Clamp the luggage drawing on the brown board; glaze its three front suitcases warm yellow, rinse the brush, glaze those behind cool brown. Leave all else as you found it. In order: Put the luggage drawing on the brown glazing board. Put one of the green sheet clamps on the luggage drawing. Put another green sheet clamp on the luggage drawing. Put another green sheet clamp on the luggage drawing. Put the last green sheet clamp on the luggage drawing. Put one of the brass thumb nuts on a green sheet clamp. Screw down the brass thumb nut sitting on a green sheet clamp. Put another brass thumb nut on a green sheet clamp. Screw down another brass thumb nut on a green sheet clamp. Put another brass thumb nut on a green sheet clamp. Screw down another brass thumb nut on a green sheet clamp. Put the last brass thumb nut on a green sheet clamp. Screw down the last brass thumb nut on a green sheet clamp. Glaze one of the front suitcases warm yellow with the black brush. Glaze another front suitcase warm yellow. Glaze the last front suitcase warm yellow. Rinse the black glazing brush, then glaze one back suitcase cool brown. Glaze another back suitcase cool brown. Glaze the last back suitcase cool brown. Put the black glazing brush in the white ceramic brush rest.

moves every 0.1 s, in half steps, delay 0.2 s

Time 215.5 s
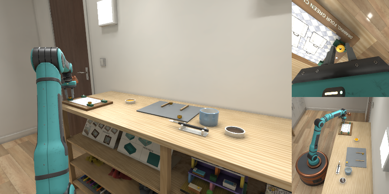C513 R352574566501600500408500460033

R500498500499358502500
R500498500500360500500
R500498497500360500500
R500496497500360500500
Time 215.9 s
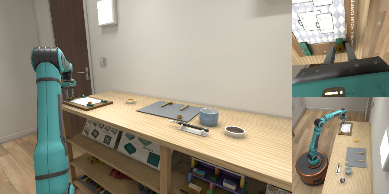C513 R352574567500600500467500405033

R500496497499358502500
R500496497499358502500
R500498497499360502500
R500496497500360500500
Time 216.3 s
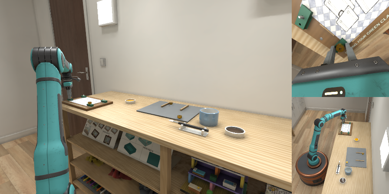C513 R352574567500600500547500412033

R500496497500360500500
R498496499500366500500
R500498497498404499500
hold
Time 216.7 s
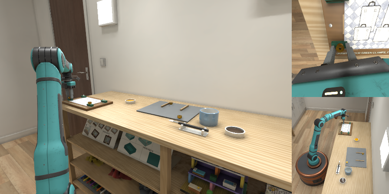C513 R352574566499600500593501464033

R500498497
R500496497501496498467
hold
hold
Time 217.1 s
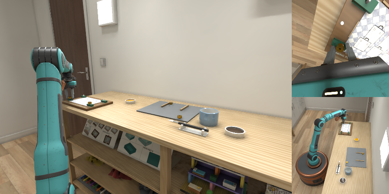C513 R352574567500600499600500506033

hold
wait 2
R500496497500546500500
R500496497500592500500
R500496497500628500500
